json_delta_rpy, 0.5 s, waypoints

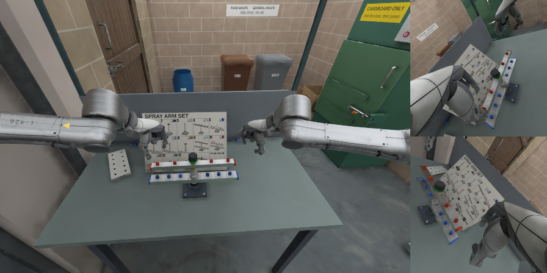R 626 -210 243, 1 1 -100, 88 47 1, 29, tips 15 19 122, 17 81 123, 7 47 80, -11 43 71. L 592 136 278, 0 0 -100, -80 61 0, 33, tips 13 -17 134, 16 -85 135, 7 -47 80, -11 -44 71. Base. Head -4 37. Camera 143 -5 669, 80 -5 -60, -6 -100 0

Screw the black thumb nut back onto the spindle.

{"right": {"position": {"x": 0.1, "y": -0.3, "z": -0.2}, "thumb": {"thumb_x": 0.4, "thumb_y": 0.0, "thumb_z": 0.0}, "index": {"index_x": 0.1, "index_y": -0.6, "index_z": -0.1}, "middle": {"middle_x": 0.0, "middle_y": 0.0, "middle_z": -0.2}, "ring": {"ring_x": 0.0, "ring_y": -0.1, "ring_z": 0.0}}, "left": {"position": {"x": -6.4, "y": 18.6, "z": 4.1}, "rotation": {"roll": 0.3, "pitch": 0.0, "yaw": 14.8}, "thumb": {"thumb_x": 0.4, "thumb_y": 0.7, "thumb_z": 0.0}, "index": {"index_x": 0.1, "index_y": 0.2, "index_z": 0.0}, "middle": {"middle_x": 0.0, "middle_y": 0.0, "middle_z": 0.1}, "ring": {"ring_x": -0.2, "ring_y": 0.0, "ring_z": -0.5}}}
